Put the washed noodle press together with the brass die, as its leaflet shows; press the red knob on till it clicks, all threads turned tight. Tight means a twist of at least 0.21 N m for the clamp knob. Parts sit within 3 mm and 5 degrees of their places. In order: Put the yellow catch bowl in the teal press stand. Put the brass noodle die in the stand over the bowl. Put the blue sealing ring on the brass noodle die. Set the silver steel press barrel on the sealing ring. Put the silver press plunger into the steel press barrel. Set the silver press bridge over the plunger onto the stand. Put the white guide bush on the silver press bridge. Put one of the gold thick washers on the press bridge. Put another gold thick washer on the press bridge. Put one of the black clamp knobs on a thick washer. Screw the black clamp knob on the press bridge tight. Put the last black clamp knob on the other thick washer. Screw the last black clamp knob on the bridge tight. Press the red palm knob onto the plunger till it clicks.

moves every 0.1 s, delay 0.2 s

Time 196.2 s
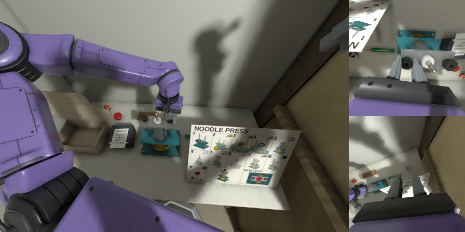C553 R585533318512587549597500477028e610522223 L496615329500600500404500527029e421532306

hold
hold
hold
L500500500500500501510
L500500500500500501509
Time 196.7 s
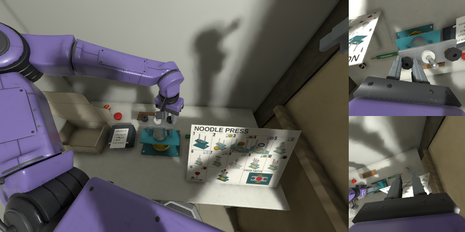C553 R585533318512587549597500477028e610522223 L497615329500600500411500545029e420532306

hold
hold
L500500499500492500500
L500500500500480500500
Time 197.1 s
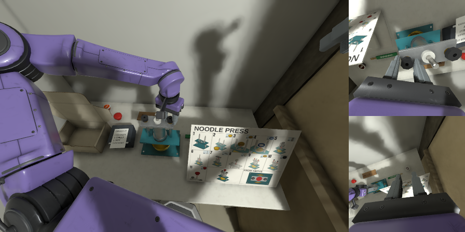C553 R585533318512587549597500477028e610522223 L497615329500600500411500545038e421532306

L500500500500463500500
L500500500500447500500
L500500500500437500500e503495497
L500500500501432500500
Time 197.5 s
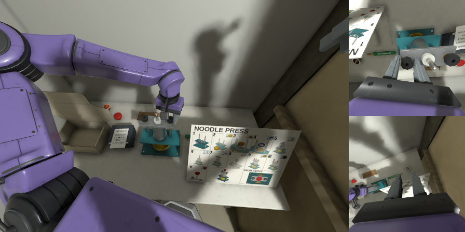C553 R585533318512587549597500477028e610522223 L497615329499600500404499526038e421532306

L500499500501431500500
L500499499501430500500
L500500499500431500500
L500500500500431500500e504493496
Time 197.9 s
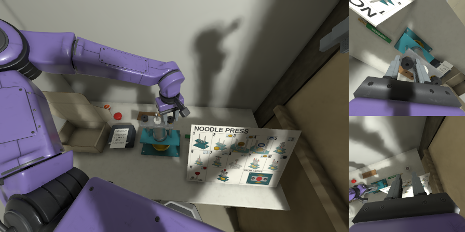C553 R585533318512587549597500477028e610522223 L497615329499600500413500451038e422530305

L500500500501431500500
L500499500501430500500
L500500499501430500500
L500500500501431500500e506492494
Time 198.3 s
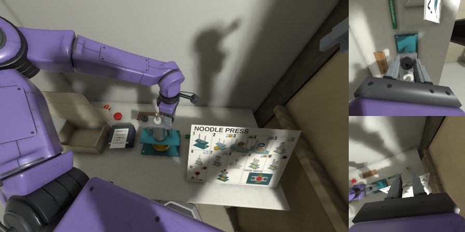C553 R585533318512587549597500477028e610522223 L497615329499600500478500402038e423528304

L500500500500431500500
L500500500500431500500
L500499500500430500500e507490493
L499500500501430500500
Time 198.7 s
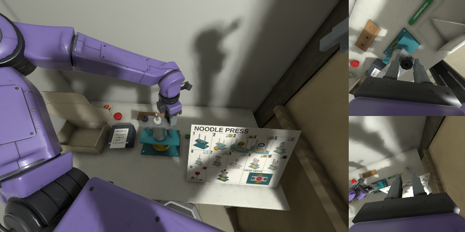C553 R585533318512587549597500477028e610522223 L497615328499600500549501413038e425525302

L500500500501430500500
L500500500501431500500
L500500500500431500500e511489491
L500500500500431500500
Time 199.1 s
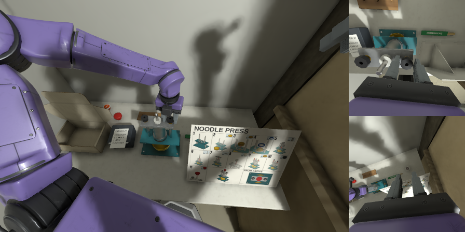C553 R585533318512587549597500477028e610522223 L496615329500600500599501488038e428522300

L500500500500431500500
L500499500500431500500
L500499500500430501500e516487486
L500499500500430501500
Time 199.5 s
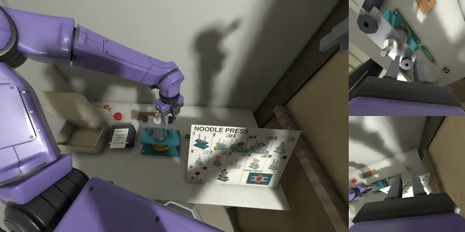C553 R585533318512587549597500477028e610522223 L497615328500600500576500565038e431518296

L500500500500436501500
L500500500501446500500
L500500500501461500500
L499500500500478500500
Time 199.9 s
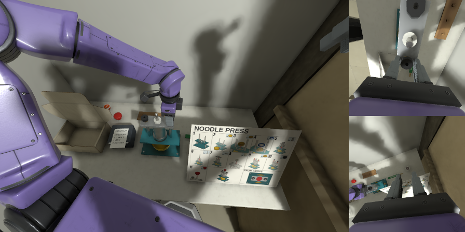C553 R585533318512587549597500477028e610522223 L497615329499600500503500600038e437514292

hold
L500500500
L500500500500501500462
hold
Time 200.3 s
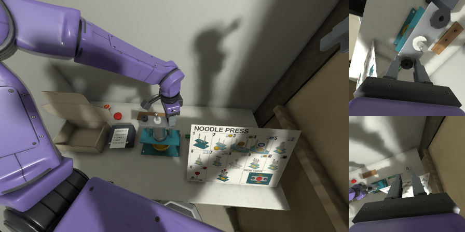C553 R585533318512587549597500477028e610522223 L496615329499600500468500595038e439512290

L500500500
hold
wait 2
L500500500500513500500
L500500500500528500500
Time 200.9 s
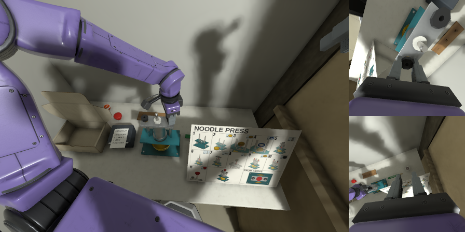C553 R585533318512587549597500477028e610522223 L497615329499600500469500595029e439512290

L500500500500547500500e488507509
L500500500500559500500
L500500500500566500500
L500500500499569499500
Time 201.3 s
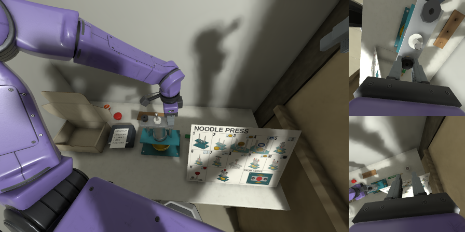C553 R585533318512587549597500477028e610522223 L497615329499600500496500600029e437514292

L500500500499569499500e486512512
L500500500499569500500
L500500500499569500500
L500500500499570500500
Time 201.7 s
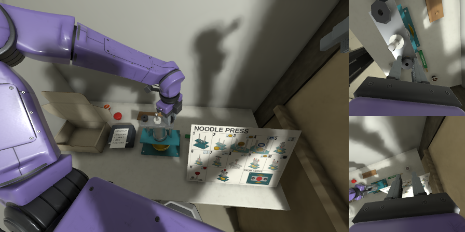C553 R585533318512587549597500477028e610522223 L496615329499600500569500572029e432518296

L500500500499570500500
L500500500499569500500e492510509
L500500500499569500500
L500500500499569501500
